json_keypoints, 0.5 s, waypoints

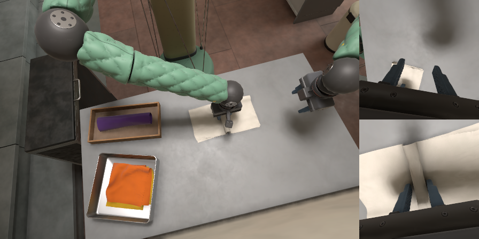R 742 65 14, 0 0 -100, 1 -100 0, 32. L 808 301 170, -16 0 -99, 99 -3 -16, 60. Base. Camera 1028 -109 830, -36 -2 -93, 21 97 -10
{"right": {"points": [742.5, 65.6, 134.0, 742.2, 91.7, 14.0, 742.6, 39.3, 14.0]}, "left": {"points": [827.3, 300.9, 288.4, 848.2, 300.3, 163.6, 768.8, 302.3, 176.2]}, "base": [0.0, 0.0, 0.000]}

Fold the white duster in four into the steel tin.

{"right": {"points": [742.7, 64.8, 131.5, 742.3, 86.6, 11.4, 742.7, 42.3, 11.5]}, "left": {"points": [827.1, 300.8, 288.6, 848.0, 300.2, 163.7, 768.6, 302.2, 176.4]}}
